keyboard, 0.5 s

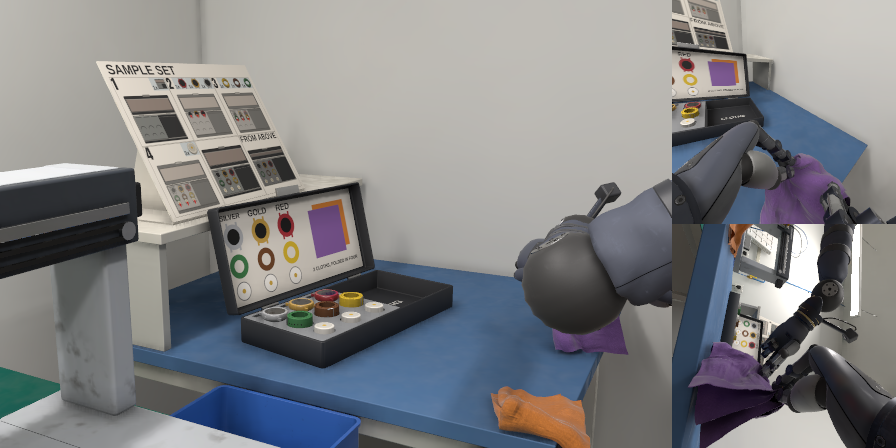R 438 319 1090, -54 13 83, -77 -49 -42, 0, tips 13 40 125, 24 48 125, 4 51 127, -10 43 56, -22 42 51. L 367 325 1116, 50 69 53, 63 13 -77, 0, tips 14 -38 125, 23 -50 126, 8 -52 126, -10 -43 56, -22 -41 51. Base. Camera 432, 0 20 98, 100 0 0

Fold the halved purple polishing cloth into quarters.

R> a14 f19 s30 i5 q1 l1 L> a13 f17 s27 i1 l1
